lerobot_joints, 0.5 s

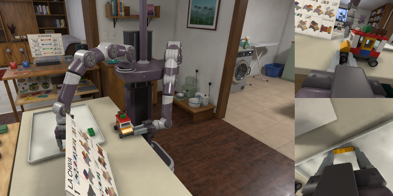R joints 61 77 7 63 0 33 -45, 295 -623 21, 0 0 -100, -27 -96 0, 69. L joints -40 99 41 22 -52 -79 14, 326 -260 22, -1 -100 1, -100 1 -1, 27. Torso joints 793. Base. Camera 1192 -638 662, -80 43 -41, 47 88 1
{"right_j1.pos": 61.5, "right_j2.pos": 77.0, "right_j3.pos": 6.9, "right_j4.pos": 63.3, "right_j5.pos": -0.1, "right_j6.pos": 32.9, "right_j7.pos": -45.4, "right_grip.pos": 74, "left_j1.pos": -39.9, "left_j2.pos": 98.8, "left_j3.pos": 41.4, "left_j4.pos": 21.6, "left_j5.pos": -52.2, "left_j6.pos": -79.2, "left_j7.pos": 13.9, "left_grip.pos": 28, "t1.pos": 792.6, "forward.pos": 0.0, "left.pos": 0.0, "turn_left.pos": 0.0}

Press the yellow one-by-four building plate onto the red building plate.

{"right_j1.pos": 61.4, "right_j2.pos": 77.5, "right_j3.pos": 6.8, "right_j4.pos": 62.8, "right_j5.pos": -0.2, "right_j6.pos": 33.0, "right_j7.pos": -45.3, "right_grip.pos": 35, "left_j1.pos": -39.9, "left_j2.pos": 99.0, "left_j3.pos": 41.2, "left_j4.pos": 21.5, "left_j5.pos": -52.1, "left_j6.pos": -79.1, "left_j7.pos": 13.9, "left_grip.pos": 0, "t1.pos": 792.5, "forward.pos": 0.0, "left.pos": 0.0, "turn_left.pos": 0.0}
